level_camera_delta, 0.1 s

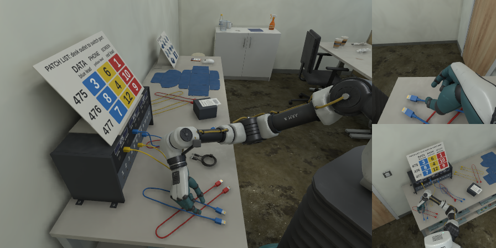R 43 608 396, 60 77 -21, -35 1 -94, 14, tips 15 27 124, 15 67 126, 7 43 74, -10 40 66, -21 39 60. Base. Camera 683, 0 58 81, 100 0 0

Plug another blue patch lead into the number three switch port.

R508521501498493500499t500500500i500500500m500500500r500500500l500500500 B500500500
